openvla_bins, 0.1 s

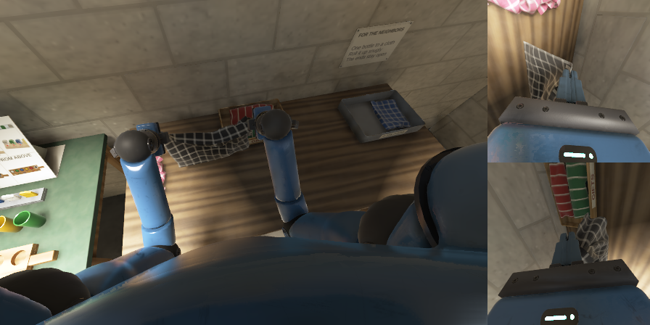R 44 -146 684, -15 -24 96, 14 96 26, 3. L -284 -89 654, -15 -23 96, -14 -96 -25, 3. Base. Camera 836, 0 -48 -88

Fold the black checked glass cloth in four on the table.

133 131 126 130 127 128 10 129 132 126 130 128 128 10 128 128 128
